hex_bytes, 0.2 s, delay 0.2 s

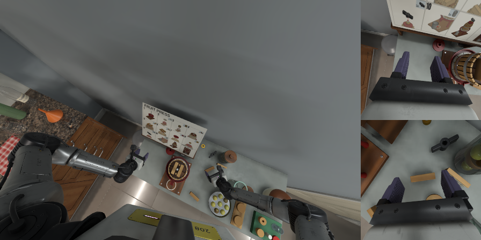R 232 938 -30, -24 79 57, 92 0 39, 85. L -238 782 75, 25 77 59, 92 0 -40, 50. Base. Head 11 69. Camera 1022, 0 93 36, 100 0 0

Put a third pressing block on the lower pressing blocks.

7EB7FA83880080080019380080080080080080077B800800800800800
